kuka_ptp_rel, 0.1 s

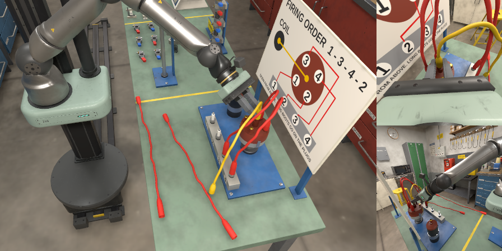R joints -91 47 -36 81 -50 13 86, 416 676 183, 71 50 -50, 58 -82 1, 17. Torso joints 472. Base. Camera 978 342 832, -64 14 -76, 21 98 1

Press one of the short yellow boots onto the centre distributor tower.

PTP_REL {A1 -0.41, A2 0.76, A3 -0.77, A4 0.12, A5 -0.02, A6 -0.64, A7 0.82}
GRIP(0.2)
